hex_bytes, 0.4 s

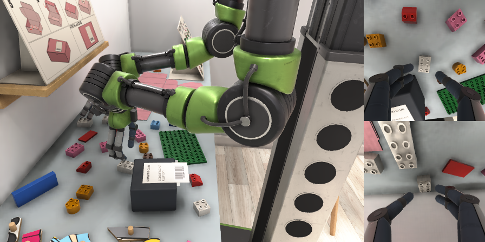R -324 473 861, -53 85 0, 0 0 -100, 43, tips 0 -31 145, 12 29 147, -12 29 147. L -145 456 614, 0 100 0, 33 0 94, 44, tips 0 31 146, 12 -30 147, -12 -30 147. Base. Camera 1281, 2 50 86, 100 -3 0

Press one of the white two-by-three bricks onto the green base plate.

81F80D8A6800800800A77800800800800800800800800800800800800800800800A5C800800800800800800800800800800800800
